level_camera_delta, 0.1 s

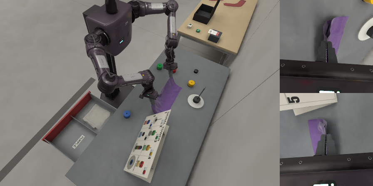R 127 1026 554, 27 92 -29, -78 39 49, 2. L 297 1025 825, 19 90 -40, 79 -38 -48, 2. Base. Camera 1937, 2 85 53, 100 -3 0

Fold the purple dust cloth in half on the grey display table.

R471524520498500498502 L470524519498500498502 B500500500
